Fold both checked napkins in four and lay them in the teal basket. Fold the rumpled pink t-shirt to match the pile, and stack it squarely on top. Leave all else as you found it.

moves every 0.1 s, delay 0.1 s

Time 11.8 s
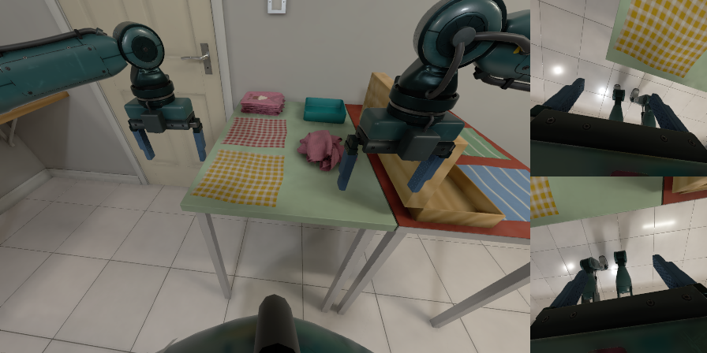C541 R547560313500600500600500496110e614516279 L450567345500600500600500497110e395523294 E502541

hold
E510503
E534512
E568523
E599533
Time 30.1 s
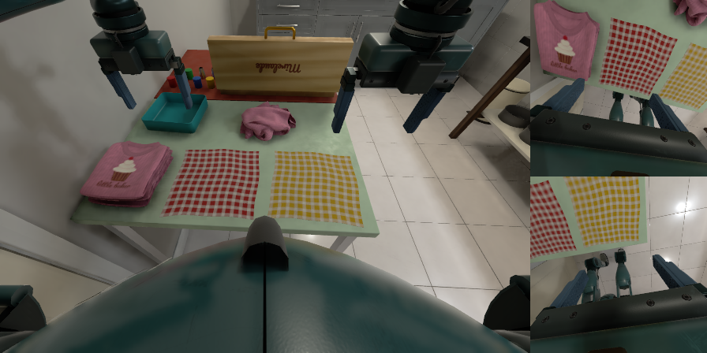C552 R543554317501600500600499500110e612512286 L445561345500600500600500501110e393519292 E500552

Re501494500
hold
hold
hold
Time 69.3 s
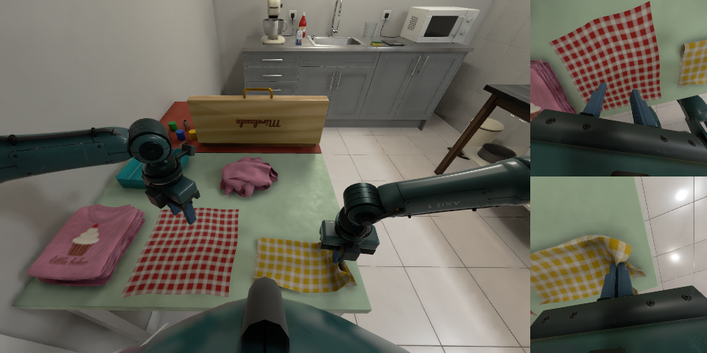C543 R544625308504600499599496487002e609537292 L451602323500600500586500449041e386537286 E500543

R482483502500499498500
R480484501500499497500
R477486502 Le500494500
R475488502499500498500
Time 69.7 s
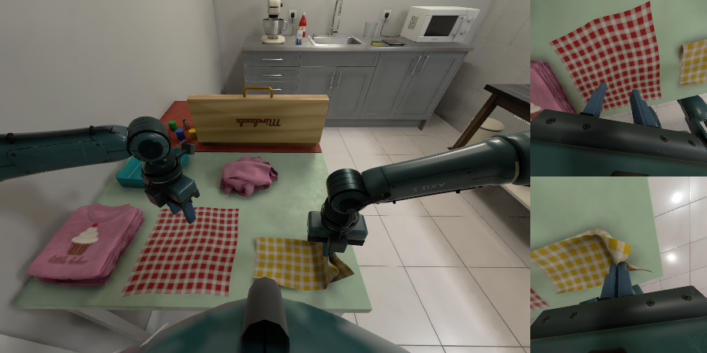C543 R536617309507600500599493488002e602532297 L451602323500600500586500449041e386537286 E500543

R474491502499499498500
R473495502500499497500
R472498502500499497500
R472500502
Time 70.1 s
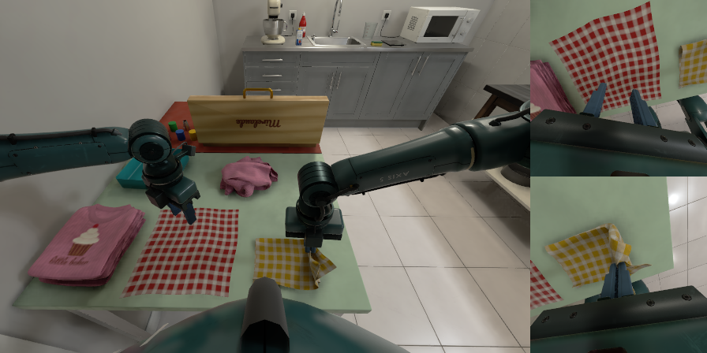C543 R525615310511599499599489488002e591530303 L451602323500600500586500449041e386537286 E500543

R474504502499499498500
R475507502
R476510502500500498500
R478512501500500497500
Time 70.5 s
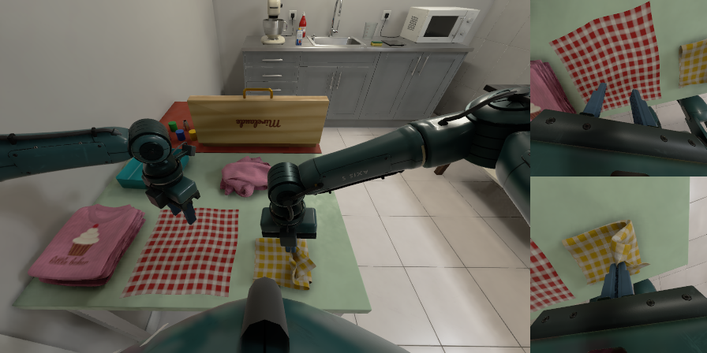C543 R514617310514599498598486489002e578533308 L451602323500600500586500449041e386537286 E500543

R481514501500499497500
R483515501500499498500
R486516502500499498500
R488516501
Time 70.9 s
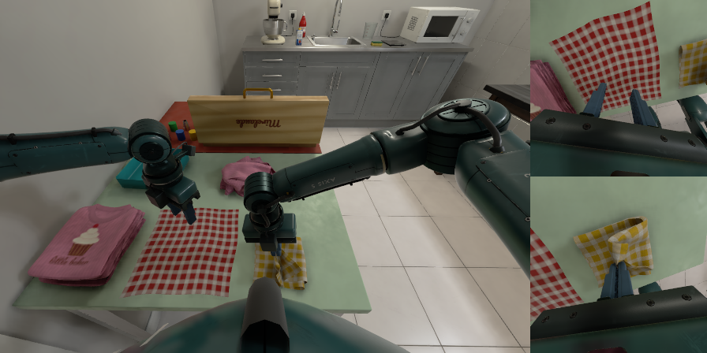C543 R506623311518598498598482490002e567537311 L451602323500600500586500449041e386537286 E500543

R490515501500500499500
R492515501500500498500
R494514500
R496511500
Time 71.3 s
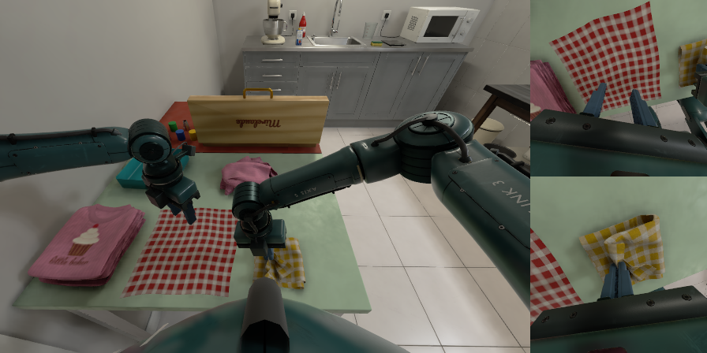C543 R502629311520598498597480491002e560542311 L451602323500600500586500449041e386537286 E500543

R498506500
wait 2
R500500500
hold
R500500500499500499510
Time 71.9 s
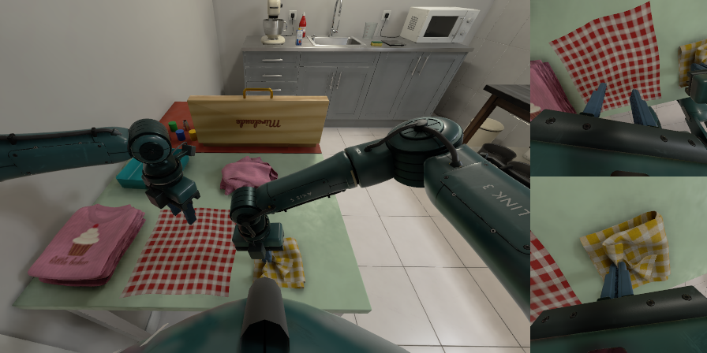C543 R501632311520598499598480491002e558544311 L451602323500600500586500449041e386537286 E500543

R498500500500500501508
R495499501500500503513
R494499501500500505500
R494498501501500505519
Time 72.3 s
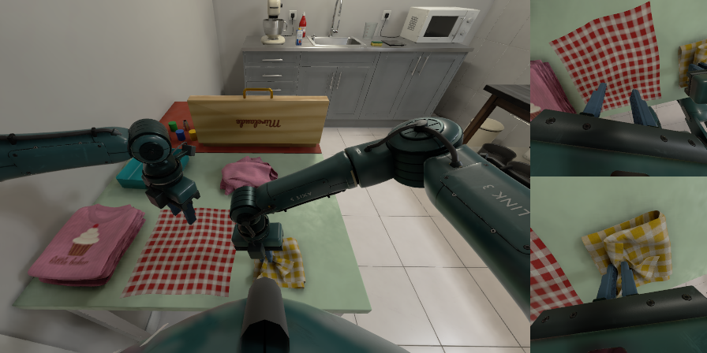C543 R500632311519598498598481491011e558544311 L451602323500600500586500449041e386537286 E500543

R495498500501500505500
R495497500501500505500
R496495500500500504500
R496492501500500504500
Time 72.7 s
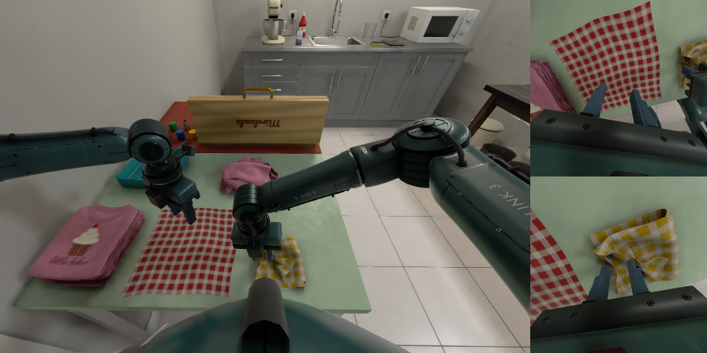C543 R498631311511599499599489491030e561544311 L451602323500600500586500449041e386537286 E500543

R496489500500500504500
R497485500501500503500
R497481500501500503500
R497478500500500504500
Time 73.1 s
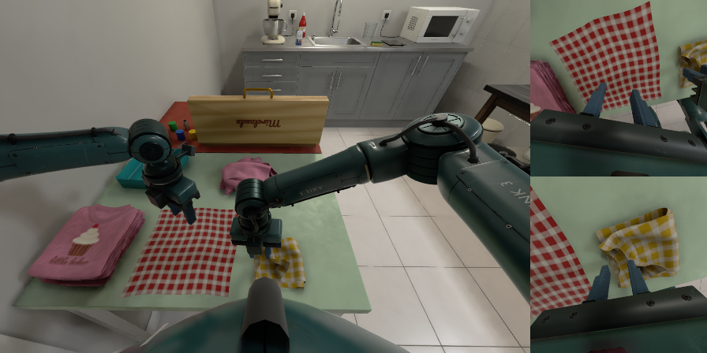C543 R496626311506600500599494491030e563542311 L451602323500600500586500449041e386537286 E500543

R498476500500500504500
R498474499500500503500
R499482500500500502500
R499492500
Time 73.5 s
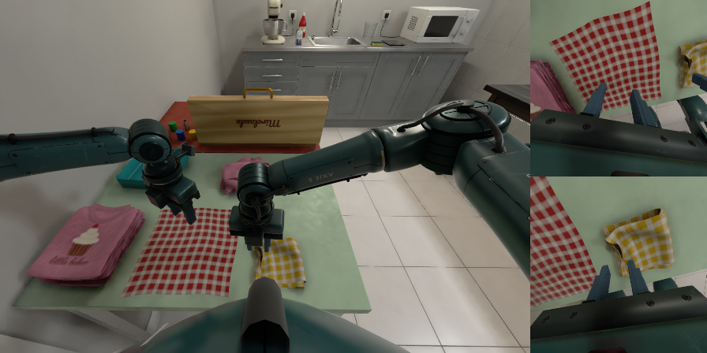C543 R495616311501600500600499491030e567537311 L451602323500600500586500449041e386537286 E500543

hold
hold
R510498507500507500500e509494498 L522500497500496500500
R519495515500515500500 L544501493500491500500e528500526
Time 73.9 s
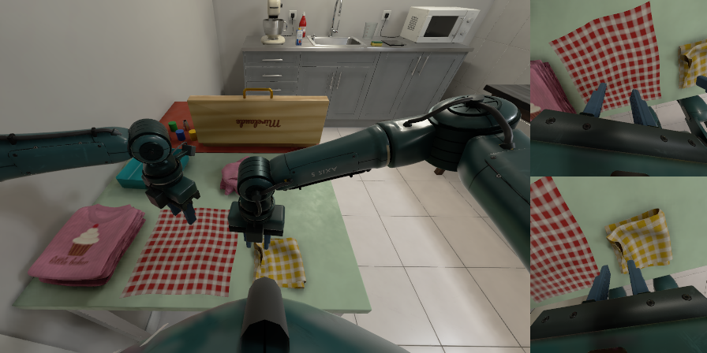C543 R495614311500600500600500491030e568536310 L451602323500600500586500449041e386537286 E500543

R524493518500518500500 L554502492500490500500
R524492518500518500503 L552502493500490500503
R523494517500518499500 L548505492499490500500
R523493518500519500500 L545506493500490500500
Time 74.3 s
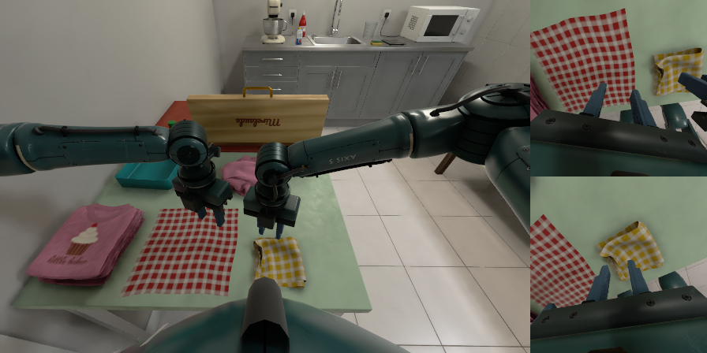C543 R504610318500600500595500468033e575531309 L471602320500600500592500461044e400536297 E500543

R523493518500518500500 L542507493500490499500
R523493518500518500500 L540507494500490499503e536502515
R521491520500520500500 L537508492500491499500e535502513
R517489520498522499500 L527508491501495502500e526503509
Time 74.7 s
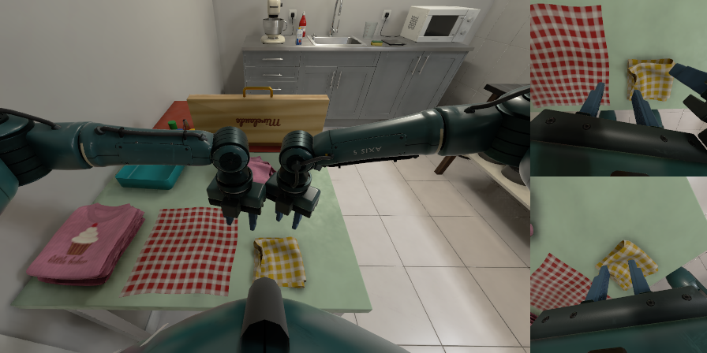C543 R515609325499600501585502447033e586530306 L488604319502600499597498477047e414539305 E500543

R508489517496518497500
L505507489505503507500
hold
L503507490
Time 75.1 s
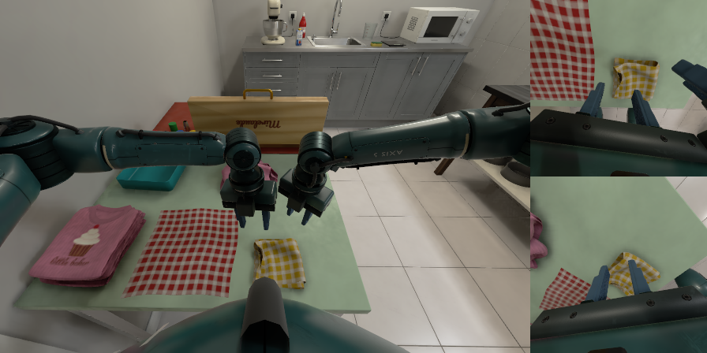C543 R520609328497600508579507439033e591530303 L494606319507600494599492485047e417542306 E500543

R500493509490514497500 L504507490
R507491514489520497500 L504510488509503509500
R516488520489527496503 L506512486510501510500
R522487524489531496500 L508514483510501511500
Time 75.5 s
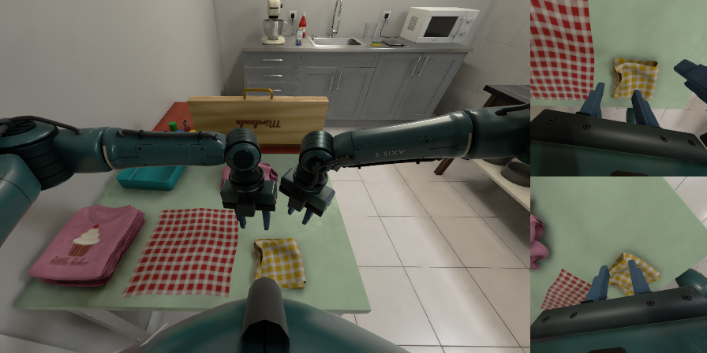C543 R521608329497600508577508437033e592530303 L494606319507600494599492488047e417542306 E500543

R524494516487528494500 L507509493512499511503
R523496513491524496500 L504509497508497507500
R523494514495521497500 L505509497506496505500
R524494514497520498500 L507510497504495504500
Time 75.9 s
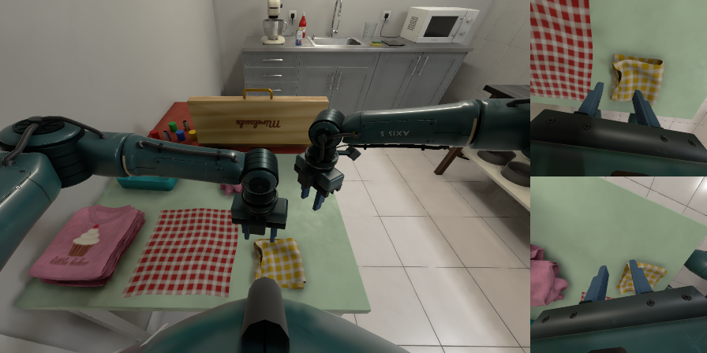C543 R530604337501600499550499413036e594529302 L497612314497600503599503490050e425543308 E500543

R524494514498519498503 L509511497503495503500
R523494515498518499500 L511513497502496502500
R523493515498518499500 L513514497501497501500
R523493515499518499500 L517515496500497501500
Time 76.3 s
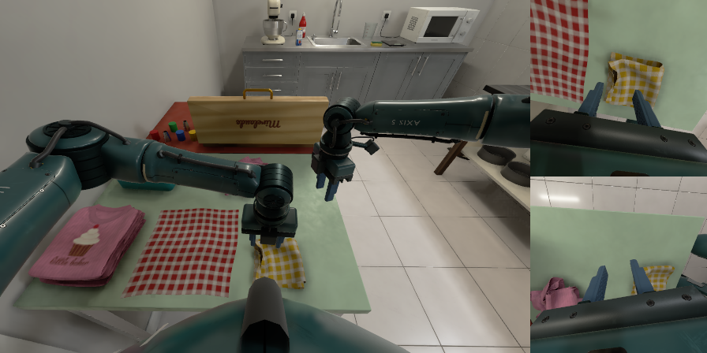C543 R540601344502600495524495403039e596528300 L501616313492599507600508497050e432545309 E500543

R522494514499517498500 L520517496500496501500
R523494515499517498500 L522518497500496501500
R522494514499517499500 L522519497500497501500
R514496509499511499500e500495499 L520518498500497501500
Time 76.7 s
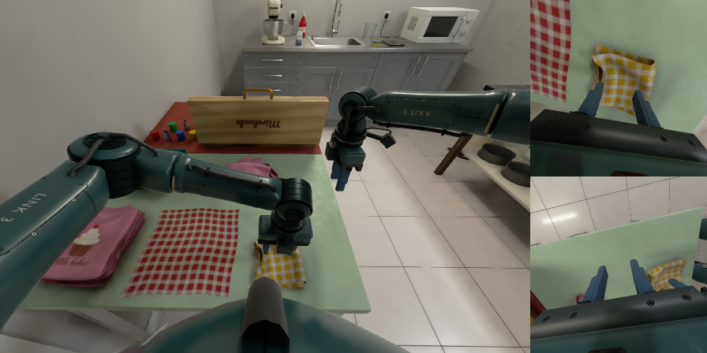C543 R550598350503600493498493400039e598528299 L509623311490599507600510502050e441550309 E500543

L517518498500497501500
L512516499501497501500e517507497
L508515499501497501500
L504512500
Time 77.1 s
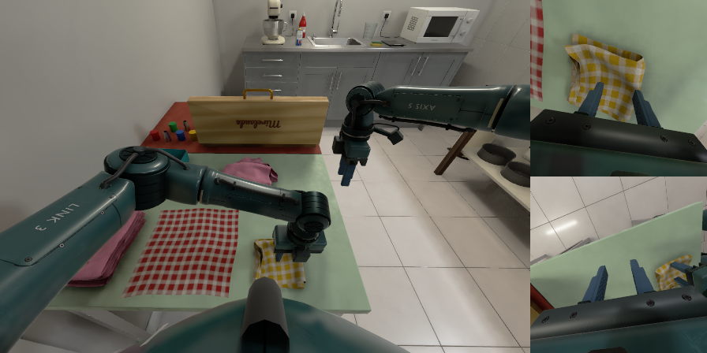C543 R553597352503600492488492401039e598527299 L516631311488599506599512506050e451555308 E500543

L501511500
L499510501
L498513501
L498516501
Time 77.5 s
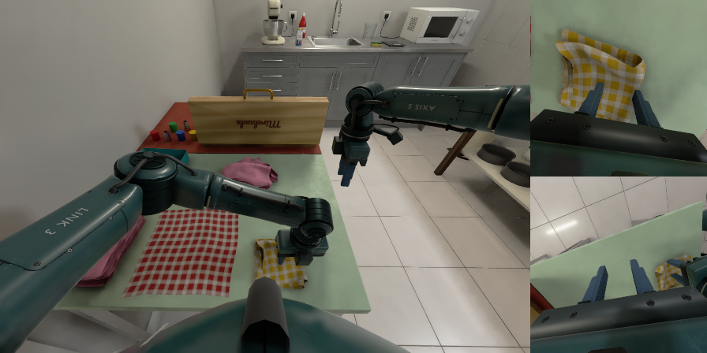C543 R553597352503600492489492401039e598527299 L518634311488599507599511508050e452557308 E500543

L497519501
L497519501
hold
hold
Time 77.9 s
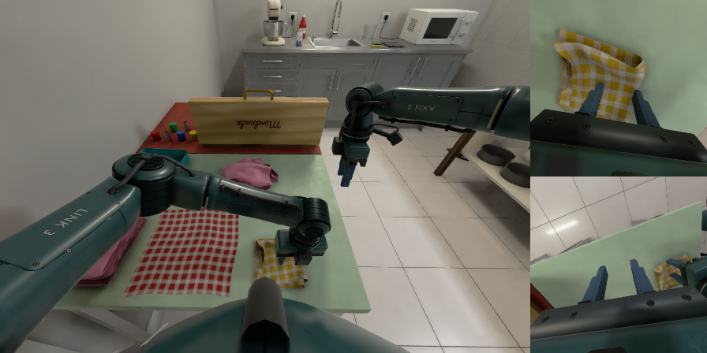C543 R553597353503600492489492401039e598527300 L518635312491599507599509507049e452558308 E500543

hold
hold
R502502503
R502502504 L497519501500499504500
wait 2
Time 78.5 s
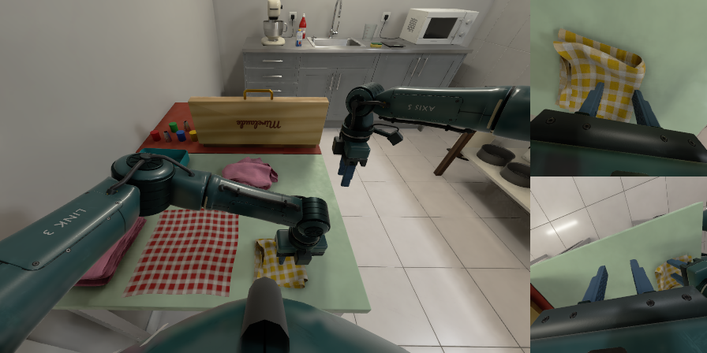C543 R554598353503600492488492401039e598527300 L518635312491599506599508507049e451558308 E500543

hold
L496520500499499503496
L497521500498499502489
L497521501497499501500
L494520500497498502490
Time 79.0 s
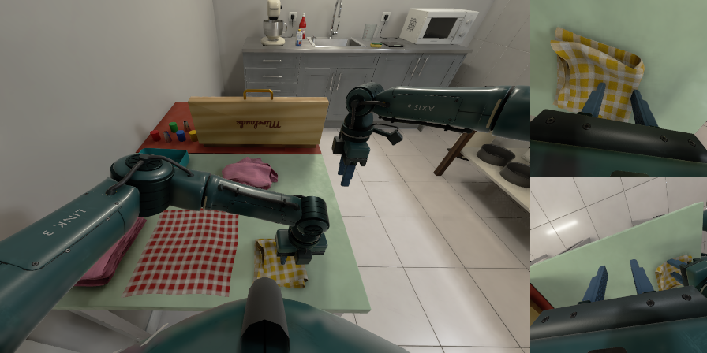C543 R553598353503600492489492401039e598527300 L519635312493600505600506508040e451558308 E500543

L493520500497498502500
L491519500497499503491
hold
L491519500
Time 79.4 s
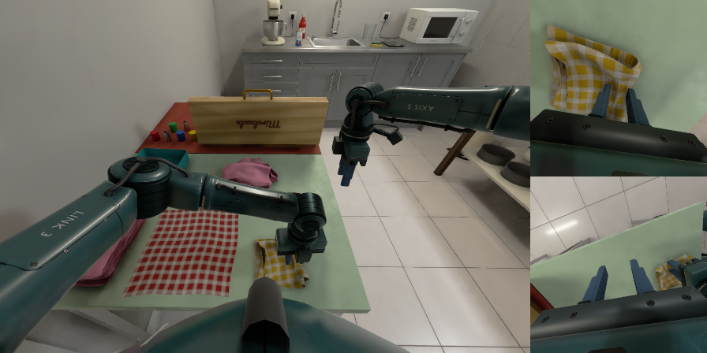C543 R553598353503600492489492401039e598527300 L520635312497600501600503509023e449559308 E500543

hold
L491519500499499505490
hold
L492519499499500504500
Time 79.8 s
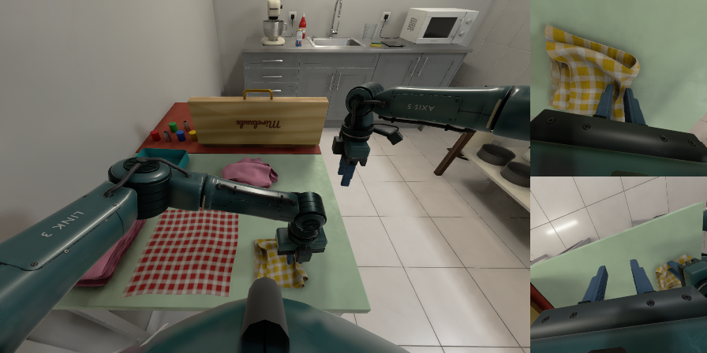C543 R553597353503600492489492401039e598527300 L520635312497600501600503509015e450559308 E500543

hold
L491519499499500503493
L492519499499500503493
hold
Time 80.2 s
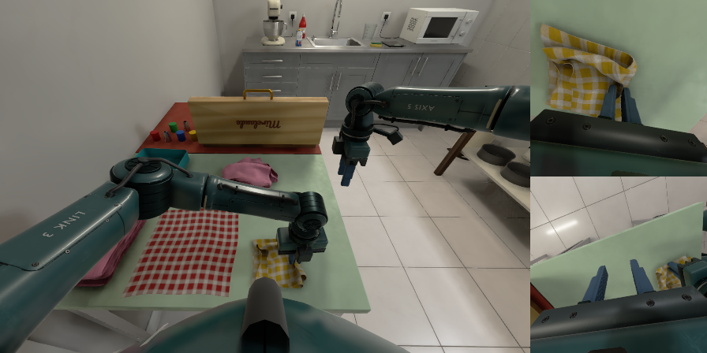C543 R553597353503600492489492401039e598527300 L520635312496600500600504509007e450559308 E500543

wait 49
L492519499
hold
hold
L491513499
L490506499
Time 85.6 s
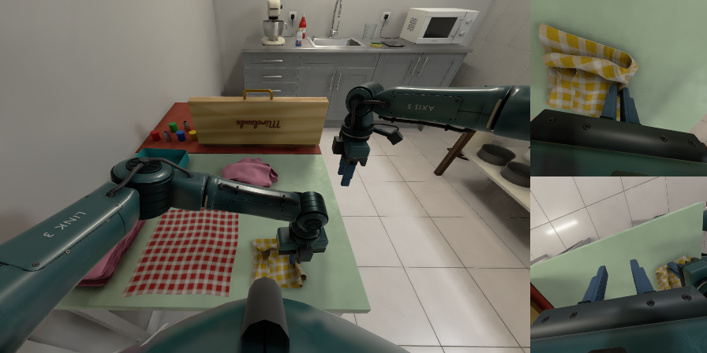C543 R553597353503600492489492401039e598527300 L520635312496600500600504508007e450559308 E500543

L490499500
L491491500e494490503
L492483500500500501495
L492479500
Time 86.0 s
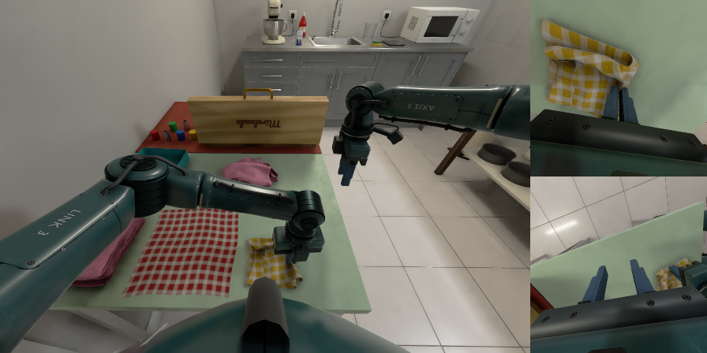C543 R553597353503600492489492401039e598527299 L517633311494600499599506509004e448558308 E500543

L491478501500503500500
L490478501500507499500
L488476502500509499500
L486474502500509499500
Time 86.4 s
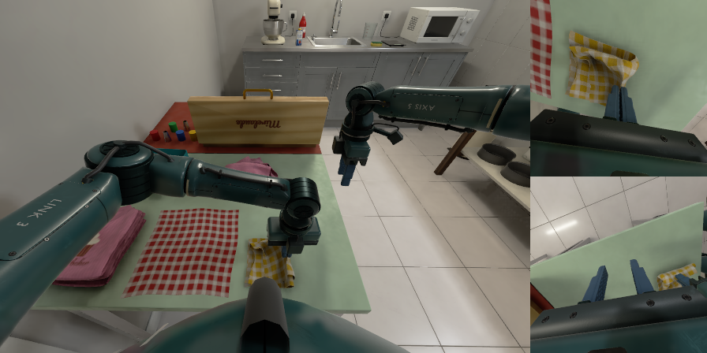C543 R553598353503600492489492401039e598527299 L513624311494600500600506504002e443552309 E500543

L483472503499509499500
L481471504499509499500
L480470504500509499500
L480470504500508499500e478480498
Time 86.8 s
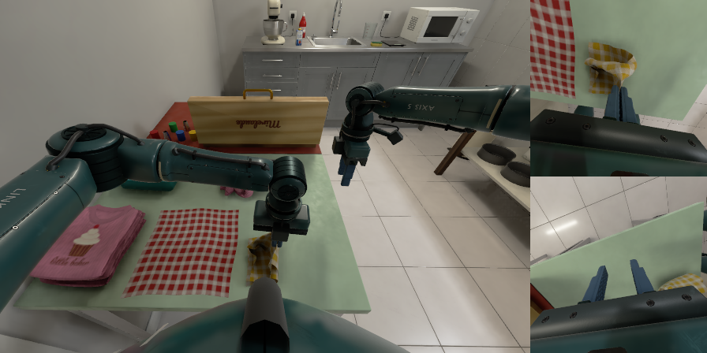C543 R553598353503600492489492401039e598527299 L506612312496600500599504491002e434545310 E500543

L487481502500505500500
L496494501
hold
hold
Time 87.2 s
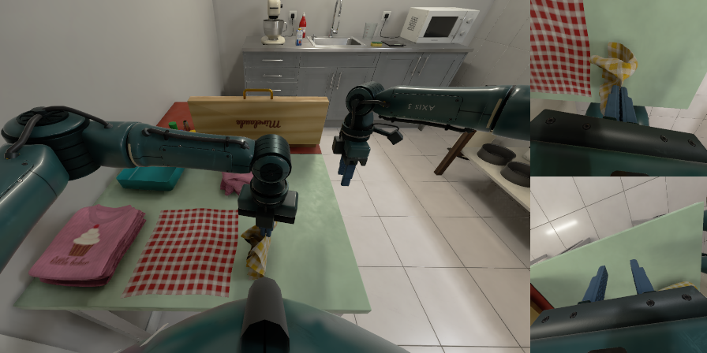C543 R553597353503600492489492401039e598527299 L501604313496600501598504483002e428540309 E500543

hold
hold
hold
L499501499
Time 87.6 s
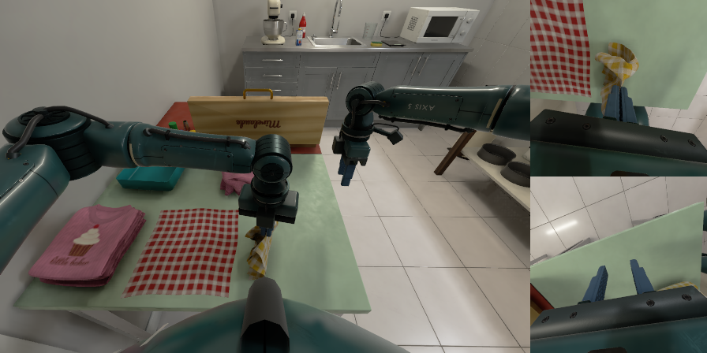C543 R553598353503600492489492401039e598527299 L501604313496600501598504483002e428540309 E500543

hold
L500501500
hold
hold
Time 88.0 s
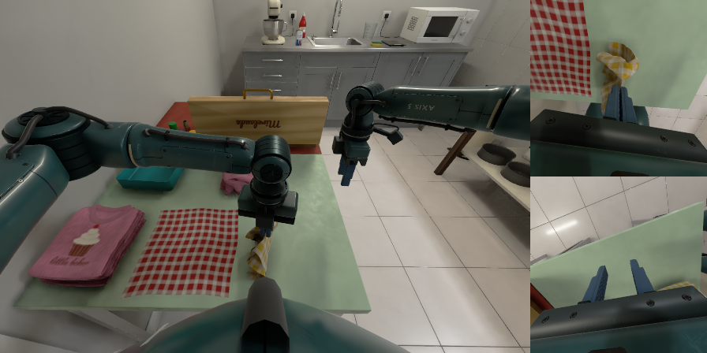C543 R553598353503600492489492401039e598527299 L501604313496600501599504483002e428540309 E500543

L500500500
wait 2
L497488501499505499500
L493477502499509498500
L491472503500511498500
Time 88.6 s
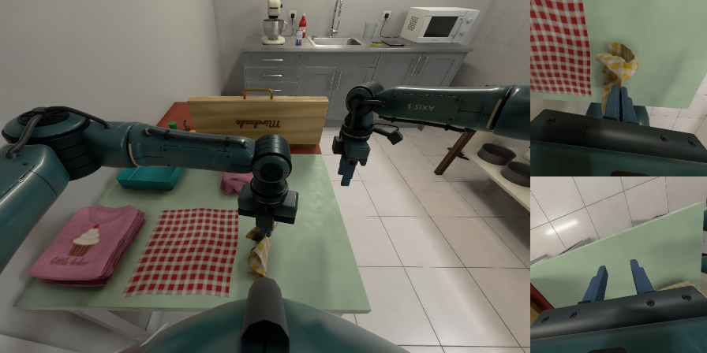C543 R553598353503600492489492401039e598527299 L500603313497600500598503481002e427539309 E500543

L490474503500511499500
L489477505500511499500
L487479506499511499500
L486482506499511499500
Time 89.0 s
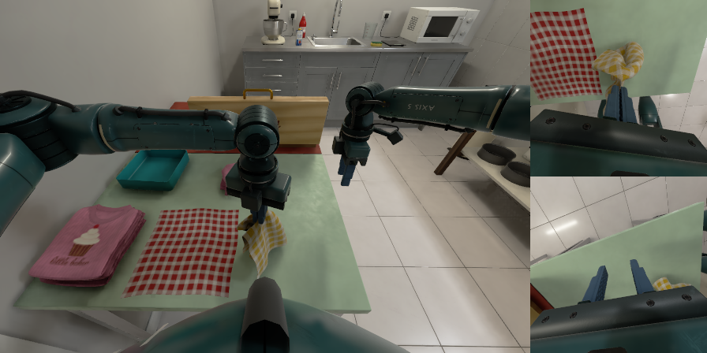C543 R553598353503600492489492401039e598527299 L496592315499600500594501465002e421534307 E500543

L485486507500512500500
L485490508502513501500
L483491509504514501500
L481492511505516502500
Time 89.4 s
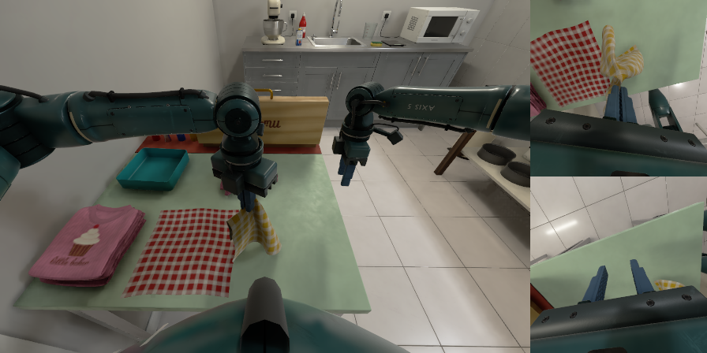C543 R553598353503600492489492401039e598527299 L490585318500600501586500449002e416532305 E500543

L480493513505516502500e486493493
L479493516505515502500e485493492
L477494518505515502500e483496491
L474494520505516503500e481499490
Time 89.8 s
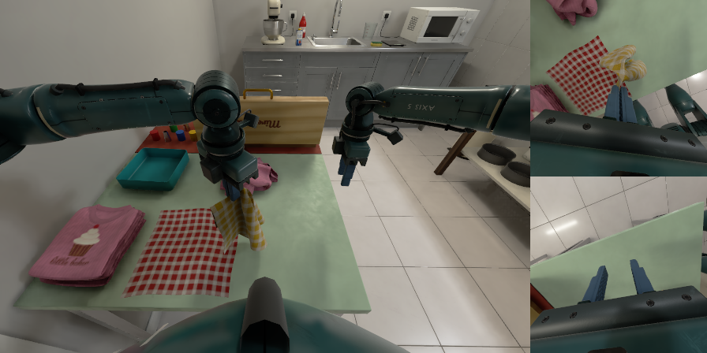C543 R553598353503600492489492401039e598527299 L482582323498600508572507431002e409529302 E500543

L472495522505516503500e481498489
L471496523505516502500
L470496525505516502500
L469497527505516502500
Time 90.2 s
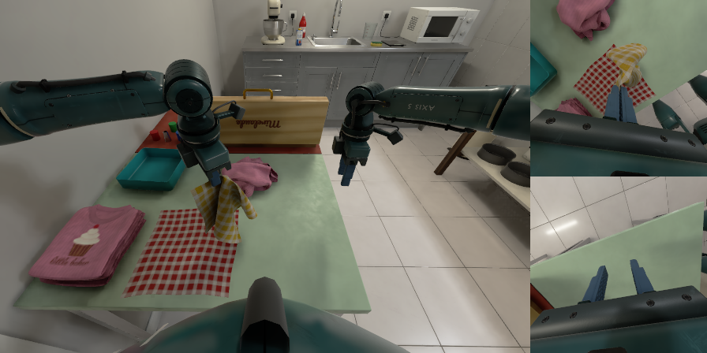C543 R553598353503600492489492401039e598527299 L470580332498599515554514417002e401529297 E500543

L468498528505516503500
L466499529505516503500
L467499528505515502500
L479500518503509501500
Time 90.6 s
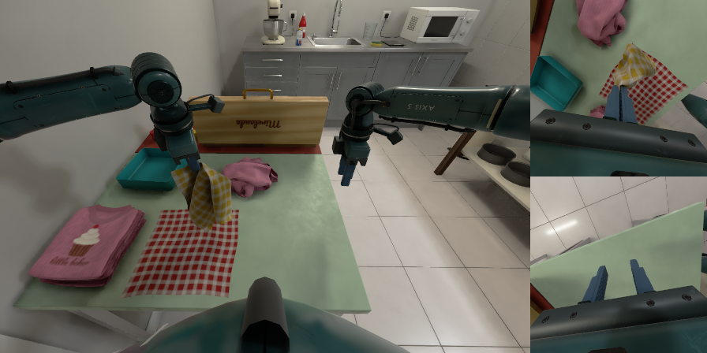C543 R553598353503600492489492401039e598527299 L457579344499597523533522408002e393530292 E500543

hold
L500499500
hold
L500500500
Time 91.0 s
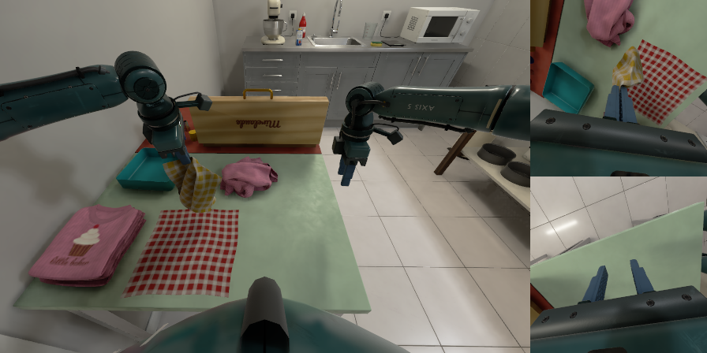C543 R553598353503600492489492401039e598527299 L451579349500597525526524406002e390531290 E500543

hold
hold
hold
hold
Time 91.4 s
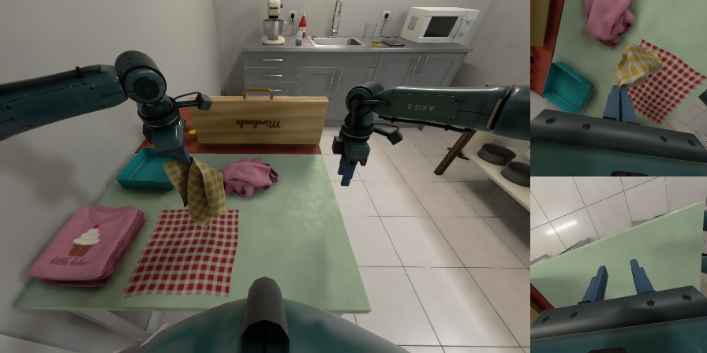C543 R553598353503600492489492401039e598527299 L451579349500597525526524407002e391531290 E500543

hold
hold
hold
hold
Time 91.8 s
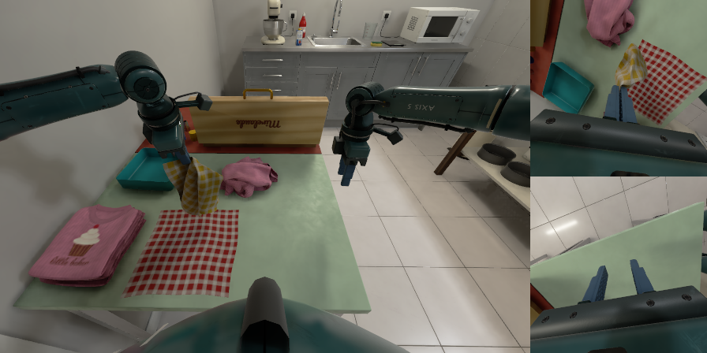C543 R553598353503600492489492401039e598527299 L451579349500597525526524407002e391531290 E500543

hold
hold
hold
hold
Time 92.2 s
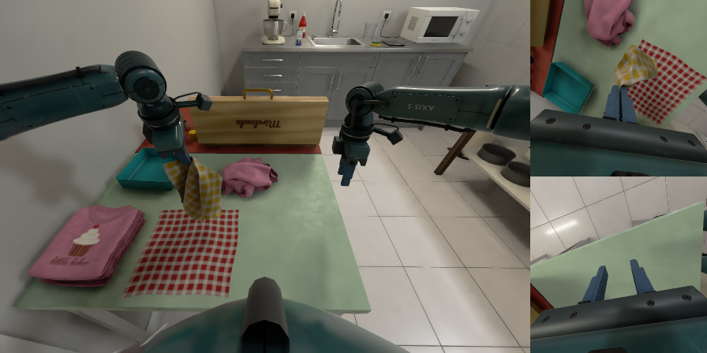C543 R553598353503600492489492401039e598527299 L451579349500597525526524407002e391531290 E500543

hold
hold
L516500488498494499500
L532500476496487498500e515494512
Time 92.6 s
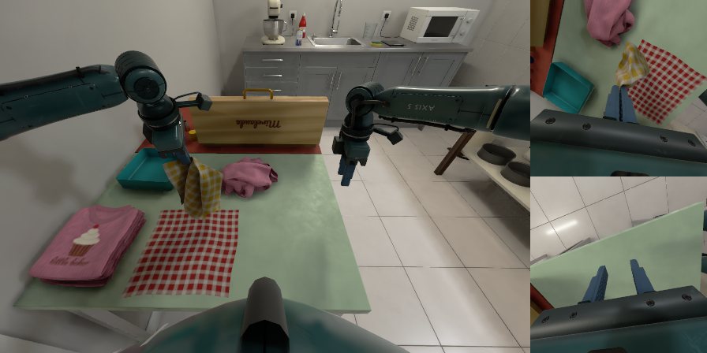C543 R553598353503600492489492401039e598527299 L451579349500597525526524406002e391531290 E500543

L539501471496484498500e520492515
L537502472495483498500
L535503474495483498500
L533503476495483497500
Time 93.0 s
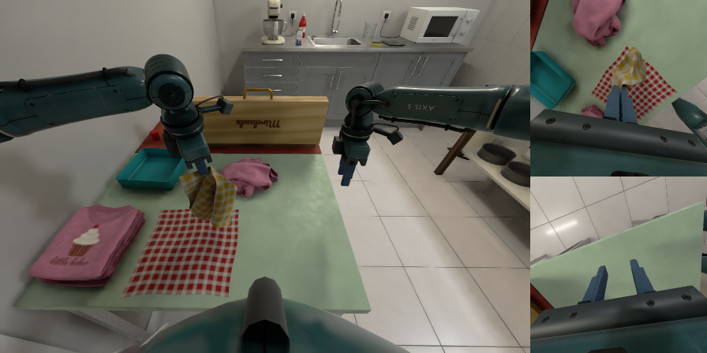C543 R553598353503600492489492401039e598527299 L466579338498598519546518413002e398529296 E500543

L532504477495483497500
L529505478495483497500
L527506480495483498500
L525507482494483498500
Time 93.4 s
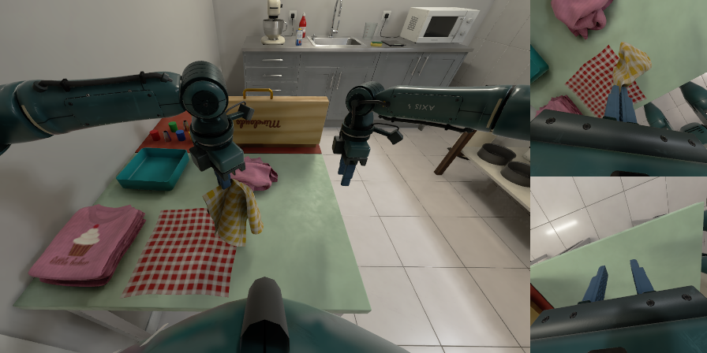C543 R553597353503600492489492401039e598527299 L479581328497599512566511426002e407529301 E500543

L522507484495483497500
L519507486495483497500
L517507488495483498500e512502505
L515508491495484498500e510502504
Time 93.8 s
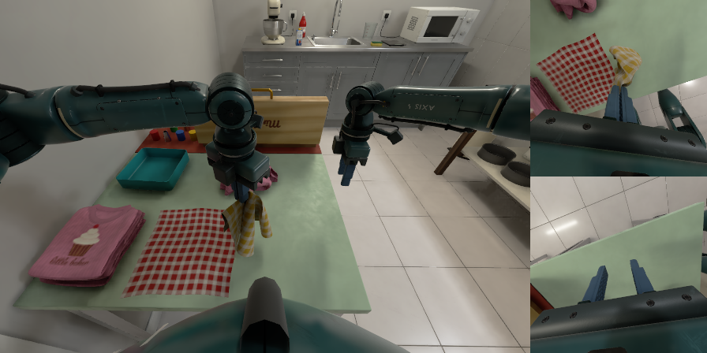C543 R553597353503600492489492401039e598527299 L488584321499600504583503444002e415531305 E500543

L512510492497485498500
L509514493499485499500
L508517494500485500500
L507520495500485500500
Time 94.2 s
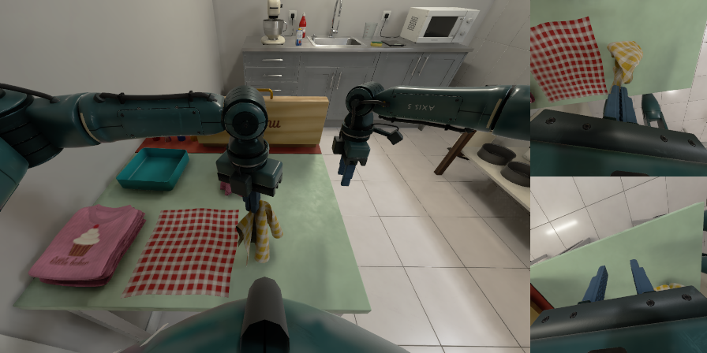C543 R553598353503600492489492401039e598527299 L494588317500600499594499465002e419533306 E500543

L506522495500485500500
L506524496500485500500
L507524496500485500500
L509523497500486500500
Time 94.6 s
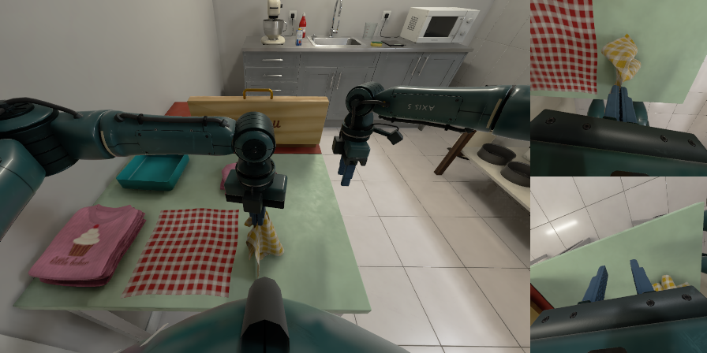C543 R553598353503600492489492401039e598527299 L497597315500600499599500486002e422537307 E500543

L511522498500492500500
L513521498
L515522498e516508503
L517522497e516510502
